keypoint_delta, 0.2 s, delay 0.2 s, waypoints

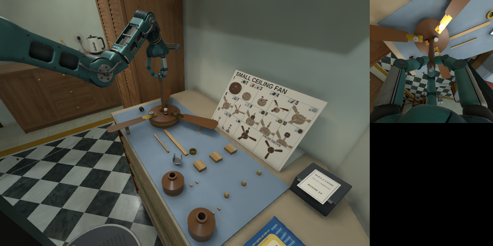R -124 296 810, 0 100 0, -35 0 -94, 13, tips 0 -15 151, 12 7 151, -13 8 151. Base. Camera 566, -1 58 81, 100 2 0

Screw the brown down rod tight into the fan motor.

R500500500499500505501500494t500497500i502501500m498501499 B500500500
